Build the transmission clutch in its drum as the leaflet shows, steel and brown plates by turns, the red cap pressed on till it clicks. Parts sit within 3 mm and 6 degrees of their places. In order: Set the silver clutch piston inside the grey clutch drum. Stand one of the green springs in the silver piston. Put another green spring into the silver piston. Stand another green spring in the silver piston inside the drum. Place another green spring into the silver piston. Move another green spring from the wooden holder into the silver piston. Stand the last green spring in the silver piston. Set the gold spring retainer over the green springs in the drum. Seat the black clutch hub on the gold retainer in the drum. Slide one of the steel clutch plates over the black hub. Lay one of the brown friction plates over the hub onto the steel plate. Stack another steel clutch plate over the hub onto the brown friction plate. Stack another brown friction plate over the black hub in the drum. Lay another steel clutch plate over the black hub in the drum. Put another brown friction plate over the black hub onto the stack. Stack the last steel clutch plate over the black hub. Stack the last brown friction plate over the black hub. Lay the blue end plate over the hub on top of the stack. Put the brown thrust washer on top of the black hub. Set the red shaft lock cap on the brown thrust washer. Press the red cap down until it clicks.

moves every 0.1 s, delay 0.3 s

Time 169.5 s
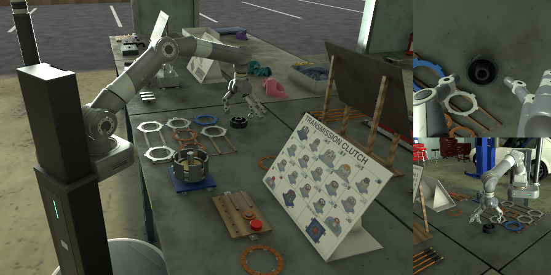C528 R544676655499600499589500454098t500439676i530625657m500560678r470623658e460589607

R501507502
R501514503
R501516502
R500513501
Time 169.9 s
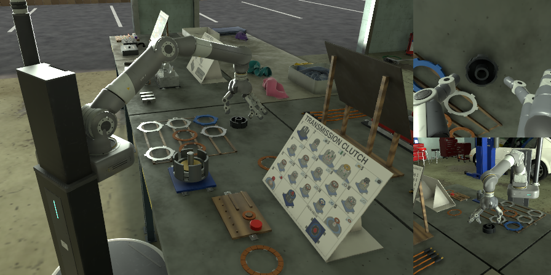C528 R544676655500600500589500454098t500439676i530625657m500560678r470623658e459588607

R500510500
R500510500
R500506500
hold
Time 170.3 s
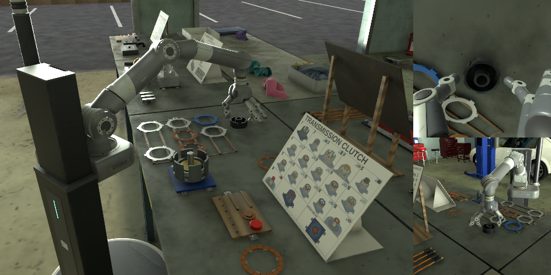C528 R544682656500600500589500454098t500439676i530625657m500560678r470623658e461591608

hold
R500500500
Rt500504500m500496500r500502498
Rt500512500m500488500
Rm500488500
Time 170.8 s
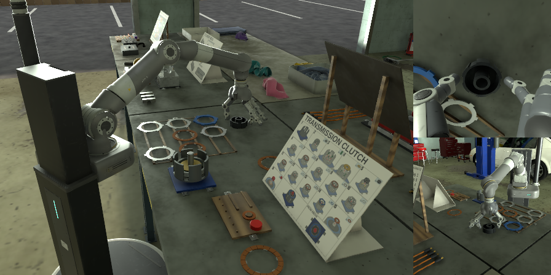C528 R544685656500600500589500454098t500439676i530625657m500560678r470623658e461591609

Rm500488500r500502498
Rt500499500m500495500
Rt500504500i500499501m500493499r500501499
Rt500510499i500495504m500484498r500498501
Rt500516498i500491507m500477496r500494505
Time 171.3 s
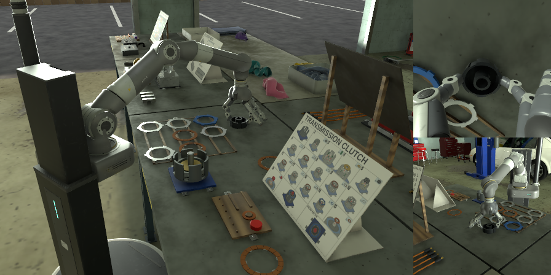C528 R544685656500600500589500454079t500447676i530625657m500549678r470622660e461591609

R499499499r500493506
R498493496t500517499i500492506m500476496r500494504
R497487491500501500500i500492505r500495503
R492481479500502500500i500492505m500475496r500495503
R486477467500502500500t500516498i500492505r500493505
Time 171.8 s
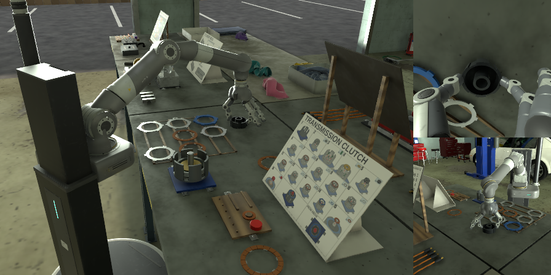C528 R544685656500600500589500454076t500448675i530617663m500548678r470615666e461591609

R482479458500503500500i500492505r500492505
R480482454500503500500i500492505r500496502
R479484452500503500500i500491504r500501499
R480483452500503500500i500493503r500499500
